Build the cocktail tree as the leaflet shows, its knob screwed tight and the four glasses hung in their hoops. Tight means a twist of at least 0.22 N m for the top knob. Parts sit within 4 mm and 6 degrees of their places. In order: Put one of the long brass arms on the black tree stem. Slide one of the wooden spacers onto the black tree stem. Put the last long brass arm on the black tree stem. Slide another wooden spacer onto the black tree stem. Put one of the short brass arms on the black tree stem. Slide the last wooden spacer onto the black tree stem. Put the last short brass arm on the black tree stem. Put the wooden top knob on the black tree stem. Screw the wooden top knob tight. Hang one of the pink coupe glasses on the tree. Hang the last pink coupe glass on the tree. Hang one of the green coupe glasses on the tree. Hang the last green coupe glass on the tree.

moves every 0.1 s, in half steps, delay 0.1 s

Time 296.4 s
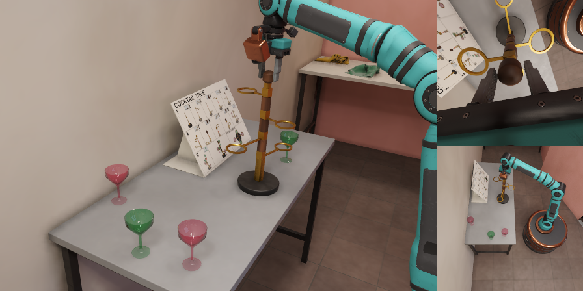C525 R544578551499600500581501441046

R502498499500356500500
R502498499502356499500
R502496498502380500500
R502498498502424500500
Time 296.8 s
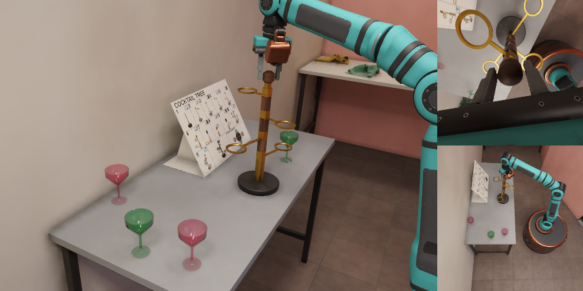C525 R544578551499600500598501518046

R501498498500464500500
hold
hold
hold
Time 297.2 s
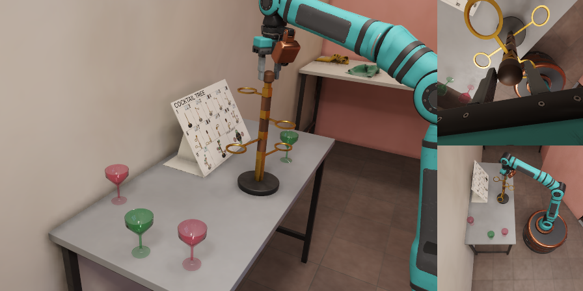C525 R544578551499600500591501541046

R503496497500500500460
R503498499500500500460
R501498498500500500464
hold
R501498498500508500500
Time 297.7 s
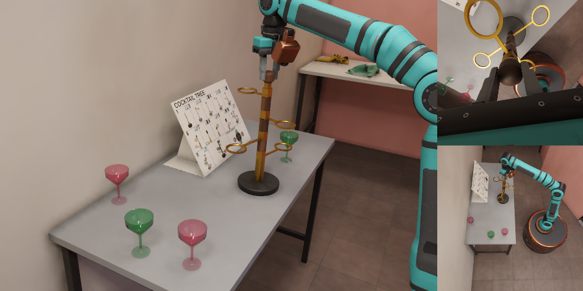C525 R544578551499600500591501541036

R501498498500546500500
R503498499500590500500
R503498499500624500500
R502498498498638500500
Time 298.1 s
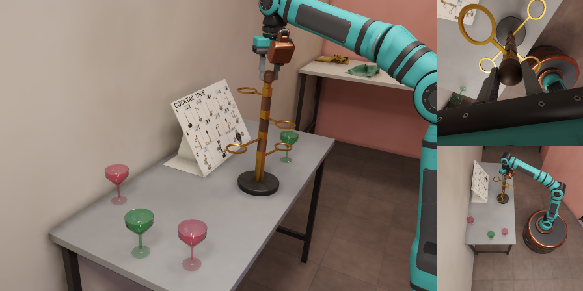C525 R544578551499600500599501513036

R502498498498642500500
R502498498498644500500
R501498497498644501500
R501498497498644501500
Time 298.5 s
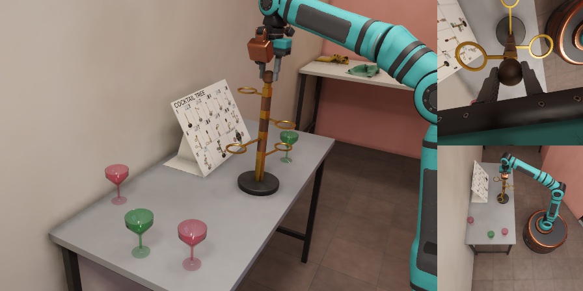C525 R544579551500600501578501437036

R500498497499644501500
R501498498499646502500
R501498498497646501500
R500498498498646502500
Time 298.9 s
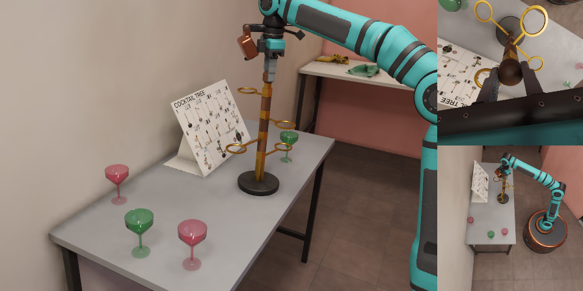C525 R544579551500600501507501400036

R500498498498644502500
R500498500499644502500
R500498500499644503500
R500498500500646503500
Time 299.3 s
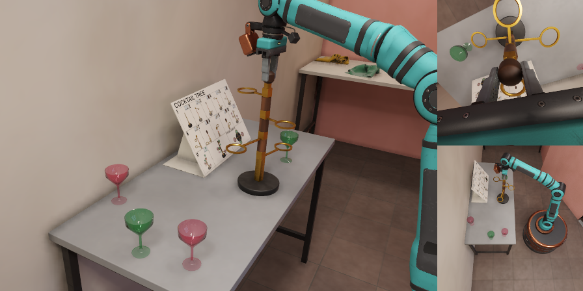C525 R544579551500600500432501427036

R500498500499646502500
R500498500499646502500
R500498500499644502500
R500498500500644502500
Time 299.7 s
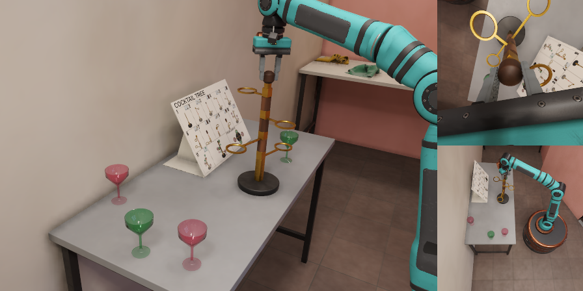C525 R544579551500600500400500501036

R502498500500644502500
R502498499501646502500
R502498499499646503500
R503498500500646503500
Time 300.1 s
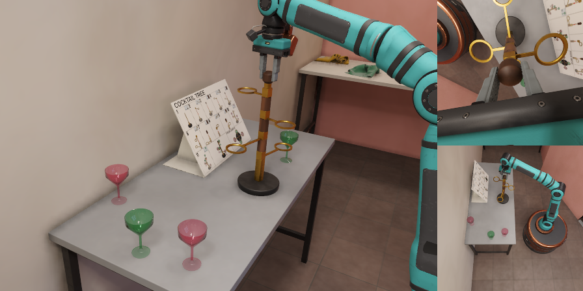C525 R544579551500600500432500574036

R503498500500644503500
R503498499499644502500
R502498499500644502500
R502498500500638502500
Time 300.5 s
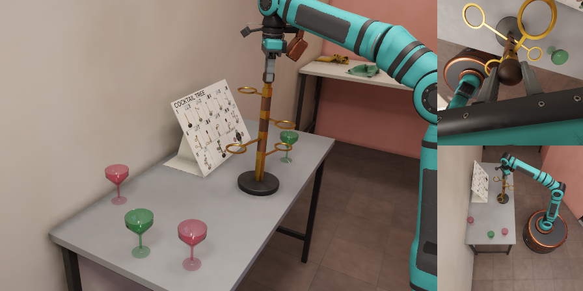C525 R544579551500600500508500600036

R502498500500600502500
hold
hold
hold
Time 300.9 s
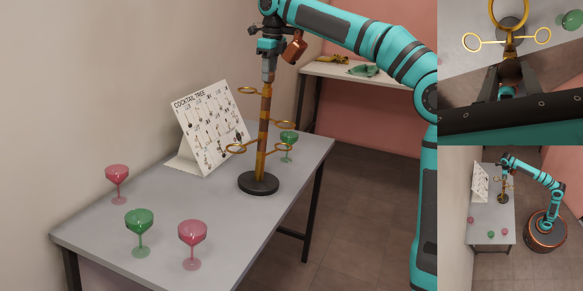C525 R544579551500600500557500582036

hold
hold
R502498499501502502510
hold
hold
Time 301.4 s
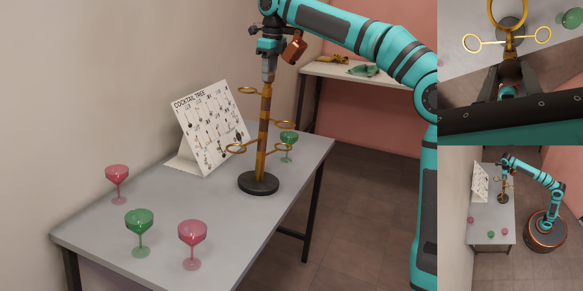C525 R544579551500600500558500581036

hold
R502496499500474500500
R502496499500432500500
R502498499500390500500
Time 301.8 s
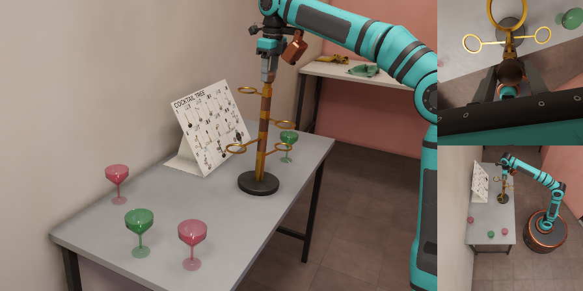C525 R544579551499600500556500583046

R501498497500368500500
R501498497502358499500
R502498498502356500500
R502496498502356500500
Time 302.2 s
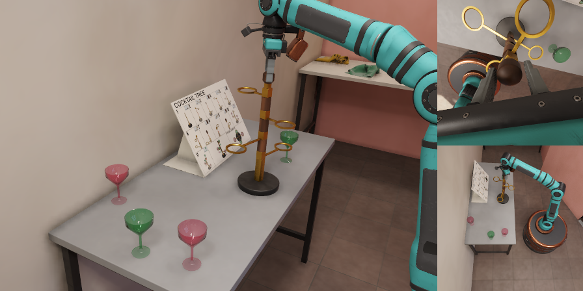C525 R544579551500600500493500600046

R503496497502356501500
R501498498502356501500
R501498498502356501500
R502498499501354502500
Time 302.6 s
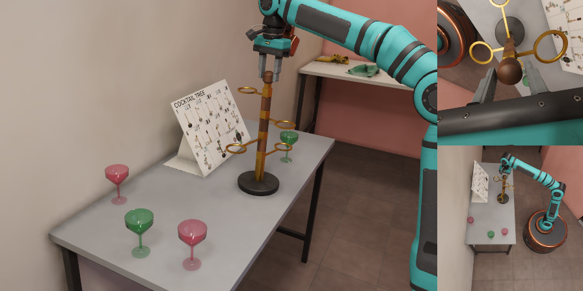C525 R544579551500600500422500563046

R501498497502354499500
R501498498502356499500
R502498498502356500500
R502498498502356500500
